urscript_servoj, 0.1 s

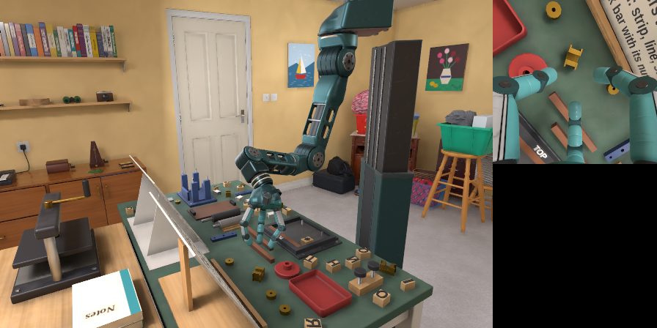R joints -38 15 90 49 -101 70, 346 354 93, 12 36 -92, 89 -46 -6, 51, tips 0 -34 153, 29 17 152, -30 17 152. Torso joints 792. Base. Camera 327 1123 526, 7 -96 -26, -100 -6 -3
servoj([-0.6705, 0.2620, 1.5771, 0.8604, -1.7693, 1.2242])
rq_move(166)
set_thumb([0.000, -0.034, 0.153])
set_index([0.029, 0.017, 0.152])
set_middle([-0.030, 0.017, 0.152])
set_torso([0.792])
set_base([0.000, 0.000, 0.0000])

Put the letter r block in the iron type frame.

servoj([-0.6727, 0.2638, 1.5740, 0.8595, -1.7670, 1.2249])
set_index([0.030, 0.018, 0.153])
set_middle([-0.030, 0.018, 0.153])
set_base([0.019, 0.001, 0.1117])
